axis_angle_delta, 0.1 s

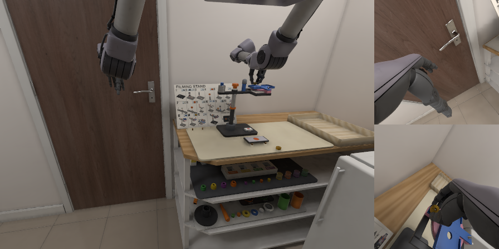R 582 -380 302, 2 0 -100, 9 -100 0, 17, tips 15 29 124, 22 61 125, 5 61 125, -12 43 56, -28 40 51. L 592 425 272, 0 0 -100, -100 0 0, 96, tips 15 12 123, 26 -105 124, 5 -106 125, -16 -106 122, -40 -102 103. Base. Camera -417 247 471, 91 -18 -38, -19 -98 1

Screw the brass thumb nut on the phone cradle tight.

right position: 0.0 0.0 0.1; rotation: -0.01 0.06 -1.00 19.0; gripper: 0.2; thumb: 0.2 1.6 -0.5; index: -0.1 -0.8 -0.3; middle: 0.0 -0.6 -0.2; ring: 0.0 -0.1 0.0; little: 0.0 -0.1 0.1
left position: 0.0 0.0 0.0; rotation: -0.94 0.29 -0.16 0.1
base: 0.0 0.0 0.0
